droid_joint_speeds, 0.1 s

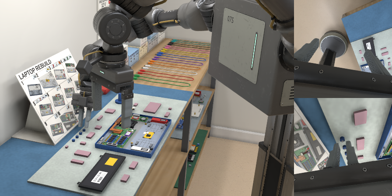R joints 59 65 -91 74 -45 10 43, 486 -519 39, 19 28 -94, -82 57 0, 16. L joints 132 6 -138 100 -42 35 -159, 531 123 371, 0 0 -100, 34 -94 0, 110. Torso joints 843. Base. Camera 742 982 766, -31 -88 -37, -95 31 4

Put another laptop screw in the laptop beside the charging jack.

[-0.02, -0.01, 0.00, -0.02, 0.02, 0.00, 0.00, 0.85, 0.00, 0.00, 0.00, 0.01, 0.00, -0.01, 0.00, 0.00, 0.000, 0.000, 0.000, 0.00]
